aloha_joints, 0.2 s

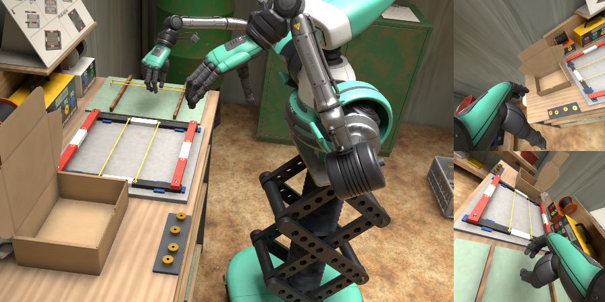R joints 77 84 -65 99 114 -63 -42, 494 -352 958, 2 4 -100, 61 79 4, 30, tips 15 24 124, 24 70 125, 6 70 125, -10 40 66, -21 39 60. L joints 116 67 -48 104 88 -114 34, 413 323 1268, 0 0 -100, -100 0 0, 96, tips 15 12 123, 21 -106 124, 4 -106 125, -13 -107 122, -28 -104 102. Torso joints 221. Base. Camera 589 1151 1701, -20 -81 -55, -98 18 9
[2.023, 1.168, -0.845, 1.816, 1.534, -1.992, 0.593, 1.00, 0.015, 0.012, 0.123, 0.021, -0.106, 0.124, 0.004, -0.106, 0.125, -0.013, -0.107, 0.122, -0.028, -0.104, 0.102, 1.348, 1.458, -1.138, 1.732, 1.990, -1.100, -0.742, 0.32, 0.015, 0.024, 0.124, 0.024, 0.070, 0.125, 0.006, 0.070, 0.125, -0.010, 0.040, 0.066, -0.021, 0.039, 0.060, 0.221, 0.000, 0.000, 0.000]

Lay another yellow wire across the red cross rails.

[2.023, 1.167, -0.846, 1.815, 1.534, -1.992, 0.593, 1.00, 0.015, 0.012, 0.123, 0.021, -0.106, 0.124, 0.004, -0.106, 0.125, -0.013, -0.107, 0.122, -0.028, -0.104, 0.102, 1.324, 1.422, -1.110, 1.498, 2.138, -1.272, -1.094, 0.32, 0.015, 0.024, 0.124, 0.024, 0.070, 0.125, 0.006, 0.070, 0.125, -0.010, 0.040, 0.065, -0.022, 0.040, 0.059, 0.221, 0.000, 0.000, 0.000]
